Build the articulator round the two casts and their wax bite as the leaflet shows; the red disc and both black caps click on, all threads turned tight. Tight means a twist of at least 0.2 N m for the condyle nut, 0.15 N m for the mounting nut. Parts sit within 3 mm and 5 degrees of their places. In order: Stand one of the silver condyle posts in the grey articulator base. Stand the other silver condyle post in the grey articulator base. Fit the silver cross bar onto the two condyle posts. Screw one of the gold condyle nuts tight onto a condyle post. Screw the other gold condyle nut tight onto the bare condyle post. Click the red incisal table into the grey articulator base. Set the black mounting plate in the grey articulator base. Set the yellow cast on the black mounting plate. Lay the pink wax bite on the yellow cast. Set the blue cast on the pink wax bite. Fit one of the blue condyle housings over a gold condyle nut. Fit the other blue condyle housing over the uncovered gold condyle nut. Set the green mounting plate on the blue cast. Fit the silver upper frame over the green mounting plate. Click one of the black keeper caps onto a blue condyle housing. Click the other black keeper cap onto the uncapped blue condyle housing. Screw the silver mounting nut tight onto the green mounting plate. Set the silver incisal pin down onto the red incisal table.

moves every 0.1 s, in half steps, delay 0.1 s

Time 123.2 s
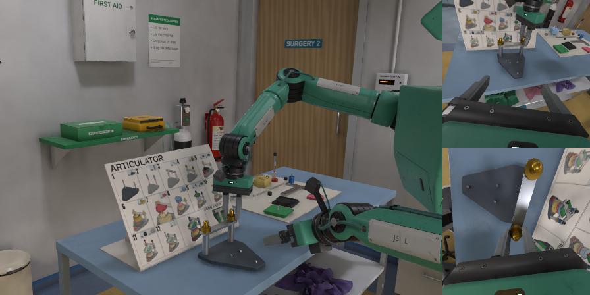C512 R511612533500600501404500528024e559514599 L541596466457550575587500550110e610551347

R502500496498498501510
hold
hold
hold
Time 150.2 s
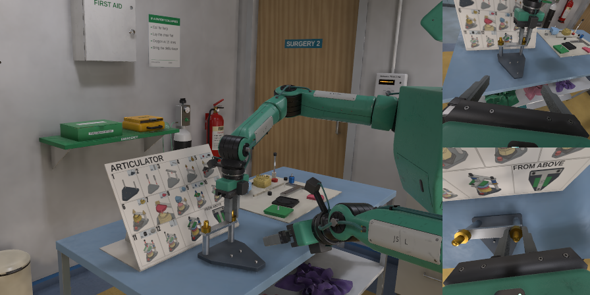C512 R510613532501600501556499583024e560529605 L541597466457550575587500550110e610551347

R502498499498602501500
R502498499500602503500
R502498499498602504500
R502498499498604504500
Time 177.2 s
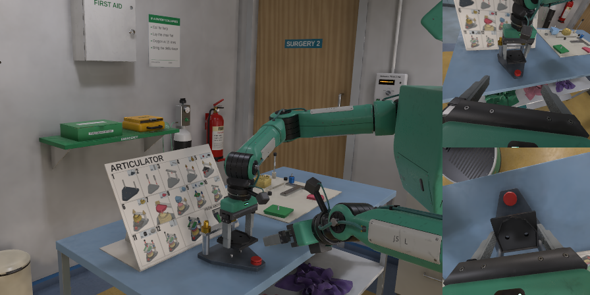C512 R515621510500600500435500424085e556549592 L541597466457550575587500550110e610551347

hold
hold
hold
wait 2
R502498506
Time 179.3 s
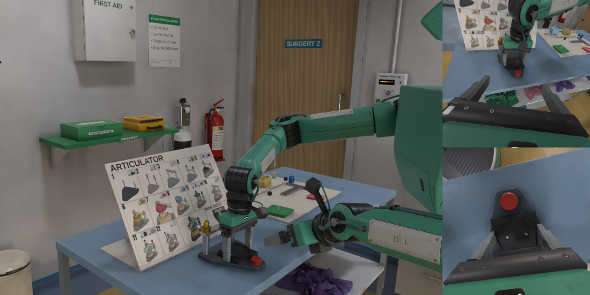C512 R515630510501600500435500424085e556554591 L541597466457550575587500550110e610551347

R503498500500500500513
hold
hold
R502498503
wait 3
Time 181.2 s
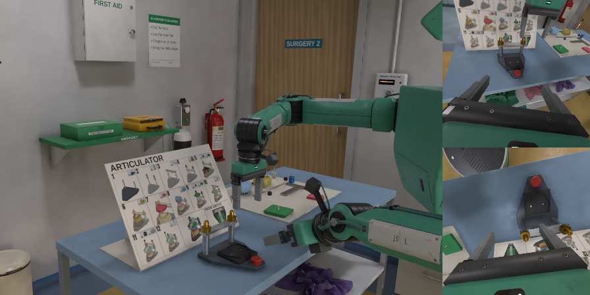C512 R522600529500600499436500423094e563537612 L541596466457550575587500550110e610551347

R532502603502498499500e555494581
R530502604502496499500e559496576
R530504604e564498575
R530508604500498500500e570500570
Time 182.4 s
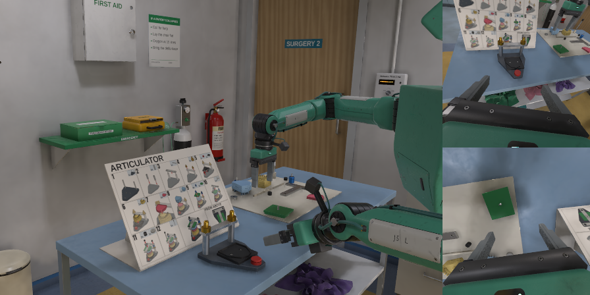C512 R539605600500600500442500419094e609537657 L541596466457550575587500550110e610551347

R518508605500498500500
R517508603500498500500e554494518
R516506604500498500500e549492514
R514506606501496502500
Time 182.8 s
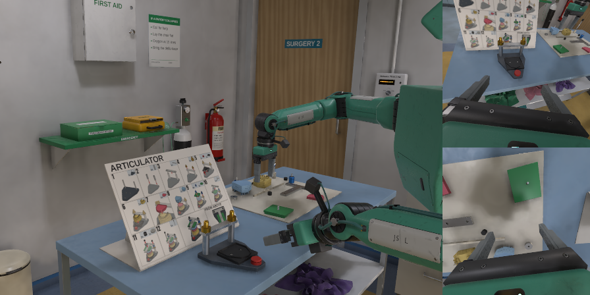C512 R543607623500600499444500417094e625537662 L541596467457550575587500550110e610551347

R513506604
R513506604502498499500
R511508605502498499500
R508508605501498502500
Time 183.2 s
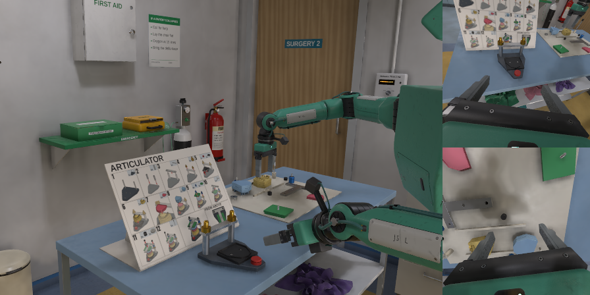C512 R545609647501600500446500416094e634537664 L541596467457550575587500550110e610551347

R508506605501496502500
R509506602
R507508599
R505508590501498502500
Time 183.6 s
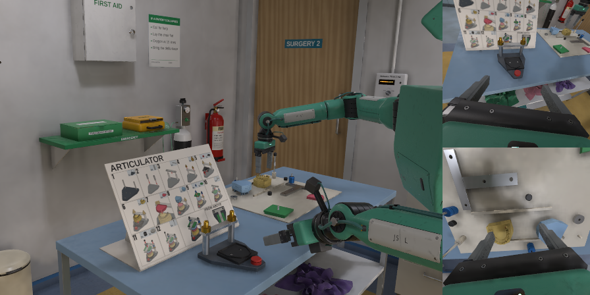C512 R547611670500600500447500415094e638537665 L541596467457550575587500550110e610551347

R503516566e487498499
R502520540502498499500
R501512519
hold
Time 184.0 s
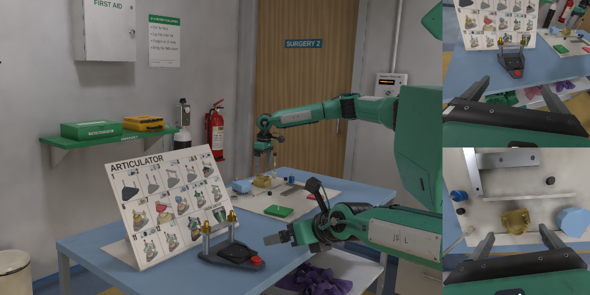C512 R547615683500600499449500414094e636538665 L541596467457550575587500550110e610551347

hold
R503496498501500502500
hold
R500500497
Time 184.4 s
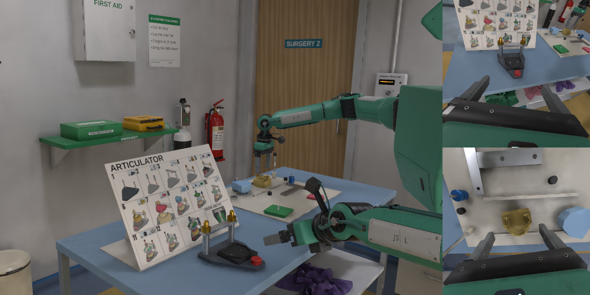C512 R547615683500600500449500414094e636538665 L541596467457550575587500550110e610551347

R499514496
R501530494
R502534496
R500530497500498500500
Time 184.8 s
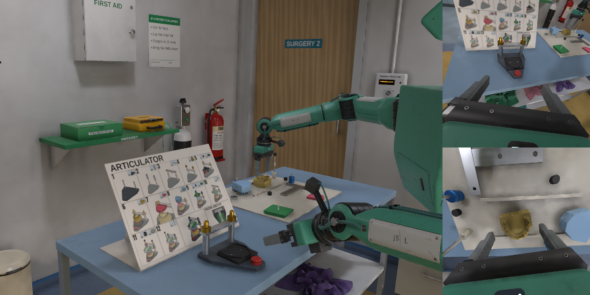C512 R547620683500600500449500414094e635538664 L541597467457550575587500550110e610551347

R500528497
R503528498
R503526498
R502522499
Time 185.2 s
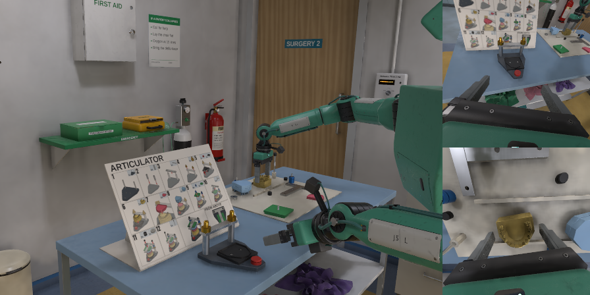C512 R547626683500600500450500414094e633540664 L541596467457550575587500550110e610551347

R502514499
hold
hold
R502496499501500502460
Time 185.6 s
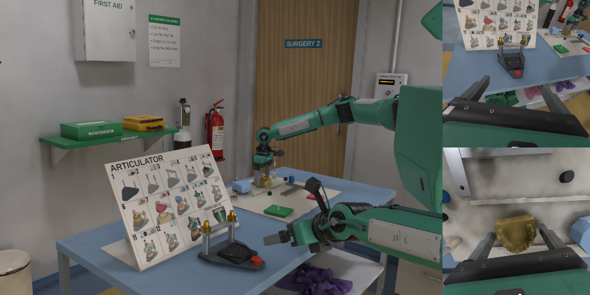C512 R547629683500600500449500414094e632541664 L541596467457550575587500550110e610551347

R502496499501500502460
R502496499500500500460
R502498499500500500490
R502498499500500500490
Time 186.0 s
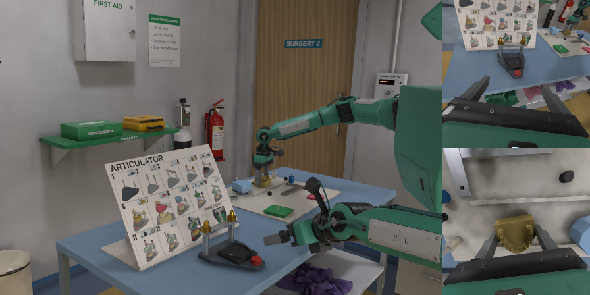C512 R547629683500600500449500414075e632541664 L541596467457550575587500550110e610551347

R502498499500500500490
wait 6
R502498496
hold
hold
hold
R501468494500498500500
R500440486500494500500
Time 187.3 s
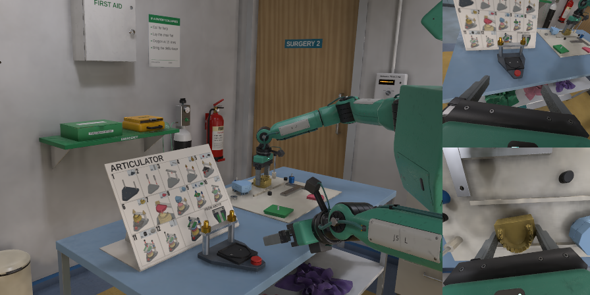C512 R547629682500600500450500414075e633541664 L541597467457550575587500550110e610551347

R494430465500484500500
R492436441500474500500
R489448429500468500500
R488462428500464500500
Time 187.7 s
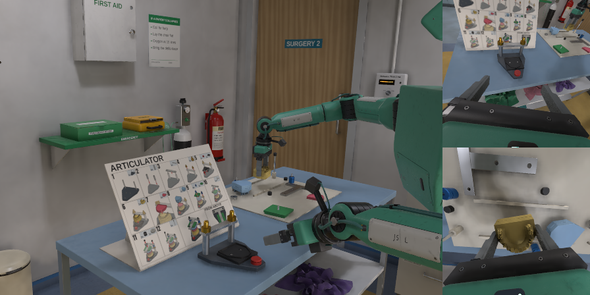C512 R545615673500600501463500407075e636538664 L541596467457550575587500550110e610551347

R486476426499464498500
R488482425499464498500e479490498
R488482425500464500500e478490496
R486482426500464500500
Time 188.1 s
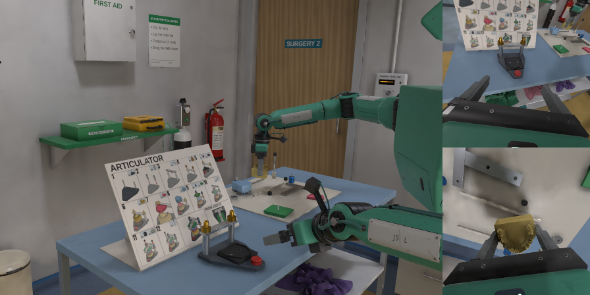C512 R542611657500600500490500400075e634537664 L541596467457550575587500550110e610551347

R489484427500464500500
R488484425498464501500
R488486425498464501500
R488486428500464500500
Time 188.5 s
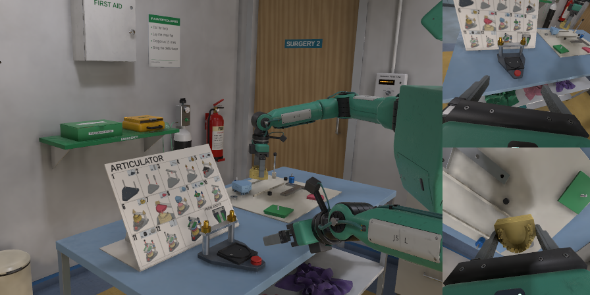C512 R539608641500600500518500402075e629537663 L541596467457550575587500550110e610551347

R486484426500464500500
R488484425500466500500
R488484425500466500500
R488484428500464500500
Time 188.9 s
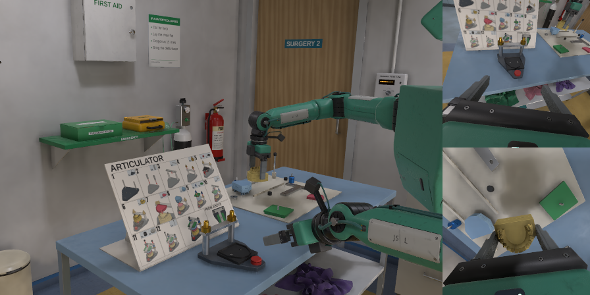C512 R536606627500600500541500409075e622537661 L541596467457550575587500550110e610551347

R488484428500464500500e454492484
R488484425500464500500
R489484427500464500500
R488486428500464500500
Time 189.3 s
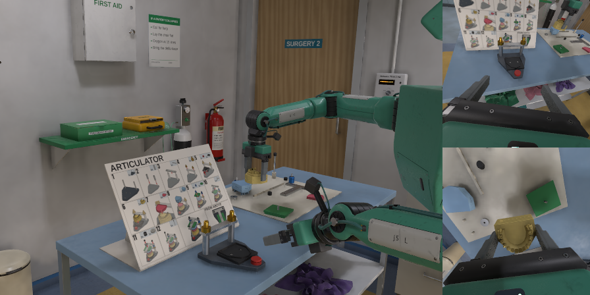C512 R533603609500600500567500426075e613536658 L541597467457550575587500550110e610551347

R488486428500464500500
R489484427500464500500
R489484427500464500500
R489484427500464500500e445490468
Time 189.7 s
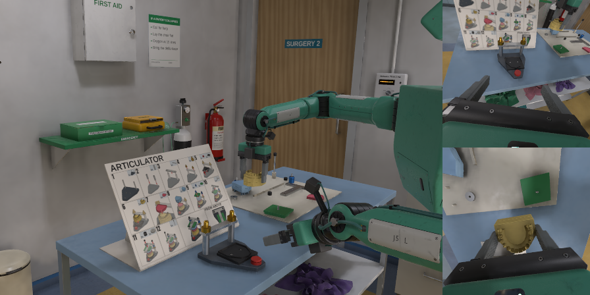C512 R530600595500600501583500444075e602536653 L541597467457550575587500550110e610551347

R488486428498466501500
R488488428497466500500
R489492427499464498500
R488492428500464500500
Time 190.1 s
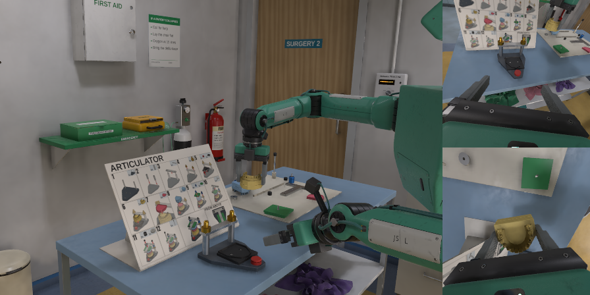C512 R527598577501600500596499472075e591534646 L541597466457550575587500550110e610551347

R488492428501464502500
R489494427500464500500
R490494428500464500500
R489496429498464501500e452498451
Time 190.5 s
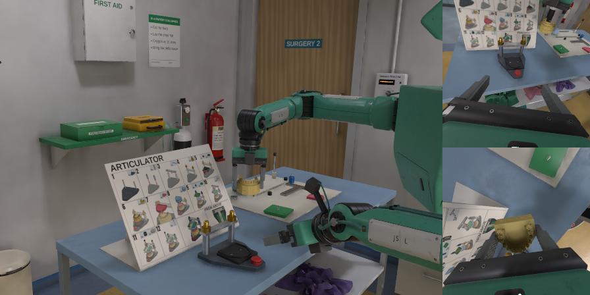C512 R524597562501600500600499497075e580535636 L541597466457550575587500550110e610551347

R488496428498464501500e454496447
R489496429500466500500e458498444
R490494428500464500500e458500441
R489496429498464501500e461502442
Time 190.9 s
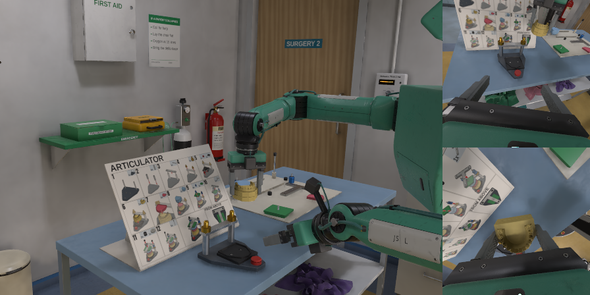C512 R521597544501600500596499527075e570534624 L541597466457550575587500550110e610550347

R489496429498466501500
R489498429500464500500
R489500429500464500500
R489504429498466501500
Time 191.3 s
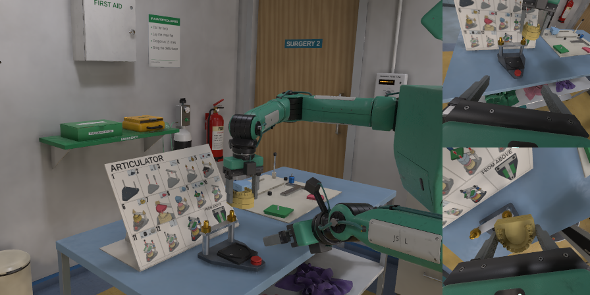C512 R517597528501600500585499553075e562534611 L541597466457550575587500550110e610550347

R489510429498466501500
R489520434500466500500
R492534451501474502500
R496548471500484503500
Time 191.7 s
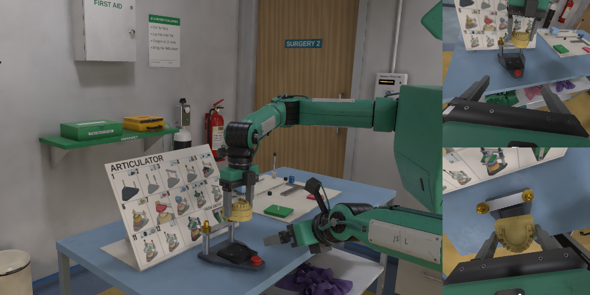C512 R515600514501600500570499571075e556537597 L541597466457550575587500550110e610550347

R501558487498492501500
R500558500
R502552503
R504542502
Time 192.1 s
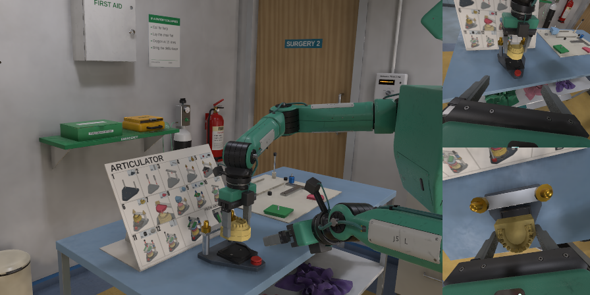C512 R514613510501600500565499576075e555543592 L541597466457550575587500550110e610551347

R503522500
R503504500
hold
hold
R502496503
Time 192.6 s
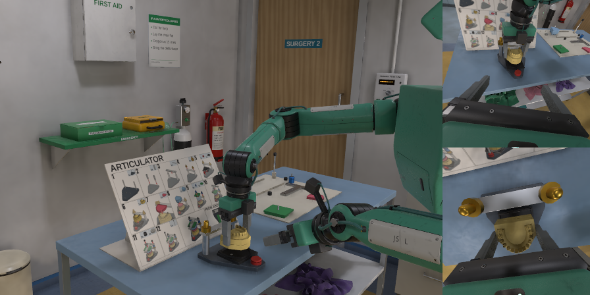C512 R514619510500600500565500576075e555547591 L541597466457550575587500550110e610551347

hold
R502496503
R503496505
hold
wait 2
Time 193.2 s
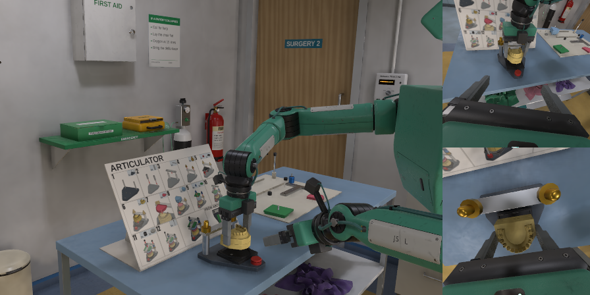C512 R514619510500600500565500576075e556547592 L541597466457550575587500550110e610551347

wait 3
R502506503501500502500
R502516503504500502500
R502520503
R501516502501500502500
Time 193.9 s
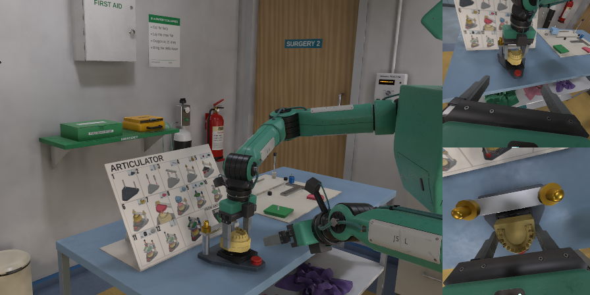C512 R514622511500600502565499576075e555547591 L541597466457550575587500550110e610551347

R502514503
R502510503
R502504503
hold
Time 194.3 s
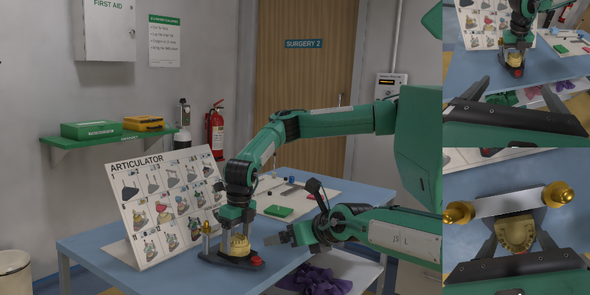C512 R514625511499600502565499576075e556549591 L541597466457550575587500550110e610551347

hold
R501500502501500502513
hold
hold
hold
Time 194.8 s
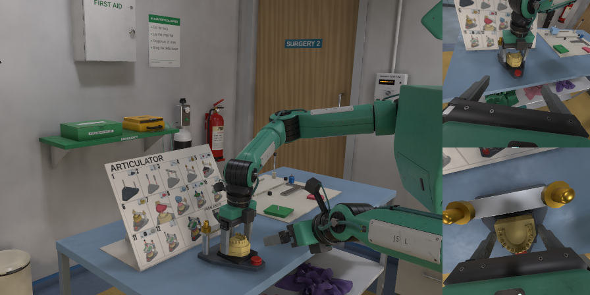C512 R514625511499600502565499576088e556549591 L541597466457550575587500550110e610551347

R504498502
hold
hold
hold
R501470502
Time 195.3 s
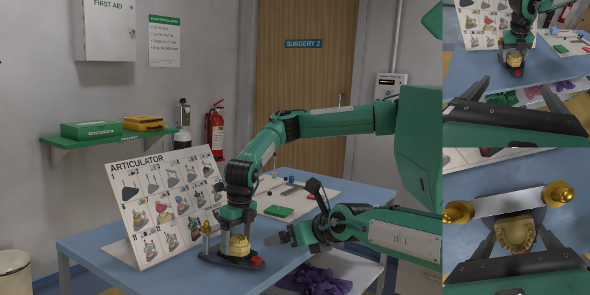C512 R514625511499600502565499576088e556549591 L541597466457550575587500550110e610551347

R501438502
R503420500
R505416504500500500496
R512418516500504500500
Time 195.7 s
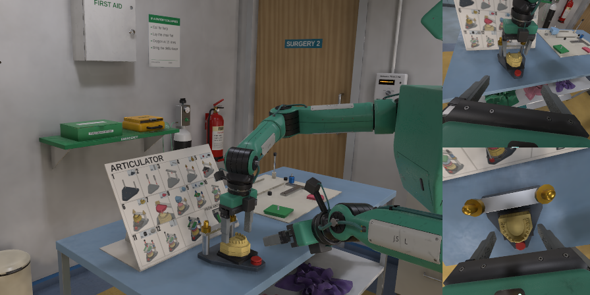C512 R514617511498600502565499576088e555544592 L541597466457550575587500550110e610551347

R524430534499510498500
R541458561499518498500
R554484582500524500500e531484581
R558496591500528500500
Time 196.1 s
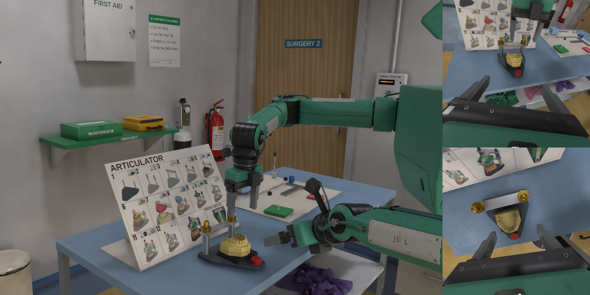C512 R517601516499600502569499573084e558536601 L541597466457550575587500550110e610551347

R560500590500528500500
R560504590499526498500
R560508590499526498500
R561512592500528500500
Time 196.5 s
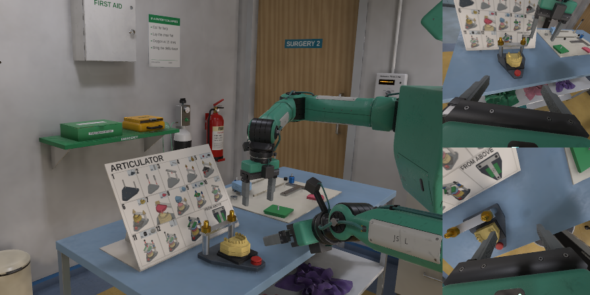C512 R531600538499600502583500555084e568535622 L541596466457550575587500550110e610551347

R560516590500528500500
R560516590500526500500
R560516590499526498500e580502571
R558516589499528498500
